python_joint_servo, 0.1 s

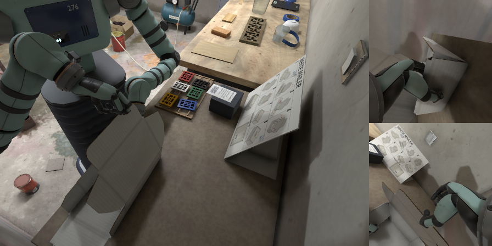R joints 48 25 -22 124 76 -117 66, 456 -47 283, 20 14 -97, 80 54 24, 18, tips 13 18 90, 14 60 91, 6 36 63. L joints 24 29 -52 117 26 -61 12, 409 13 47, 52 1 -85, -35 92 -20, 48, tips 13 -10 104, 18 -72 105, 4 -69 105. Torso joints 324. Base. Camera 819 -175 665, -47 47 -75, 66 75 6
right.servo_j([0.843, 0.433, -0.390, 2.171, 1.326, -2.040, 1.145])
right.gripper.move(0.018)
right.move_thumb(0.013, 0.018, 0.090)
right.move_index(0.014, 0.060, 0.091)
right.move_middle(0.006, 0.036, 0.063)
left.servo_j([0.421, 0.508, -0.902, 2.034, 0.445, -1.073, 0.209])
left.gripper.move(0.048)
left.move_thumb(0.013, -0.010, 0.104)
left.move_index(0.018, -0.072, 0.105)
left.move_middle(0.004, -0.069, 0.105)
torso.move(0.324)
base.move(0.000, 0.000, 0.000)

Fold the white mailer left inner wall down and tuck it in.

right.servo_j([0.790, 0.433, -0.418, 2.216, 1.270, -2.036, 1.170])
right.gripper.move(0.017)
right.move_thumb(0.013, 0.017, 0.090)
left.servo_j([0.419, 0.511, -0.911, 2.058, 0.396, -1.078, 0.190])
left.gripper.move(0.038)
left.move_thumb(0.013, -0.018, 0.104)
left.move_index(0.018, -0.067, 0.105)
left.move_middle(0.004, -0.068, 0.105)
